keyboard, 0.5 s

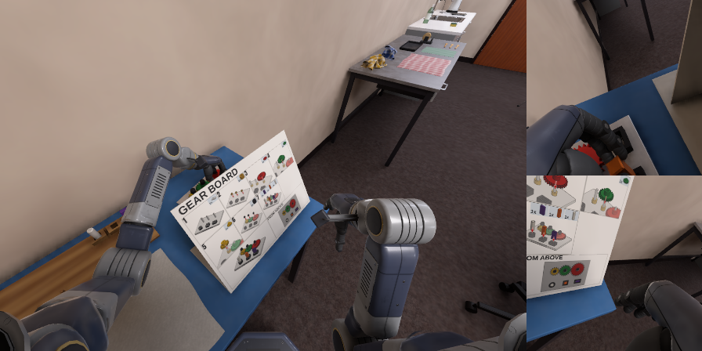R 183 467 272, 0 100 0, 0 0 100, 96, tips 15 -12 123, 21 106 124, 4 106 125, -13 107 122, -28 104 102. L -163 547 501, 18 98 -10, -51 0 -86, 11, tips 16 -34 124, 24 -61 125, 7 -60 125, -10 -43 56, -22 -42 51. Base. Head 0 46. Camera 1477, 0 72 70, 100 0 0

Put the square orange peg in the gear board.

L> d1 f3 s2 i2 e4 x11 thumb -1 4 3 index 0 -2 1 middle -1 -2 1 little 0 0 -1
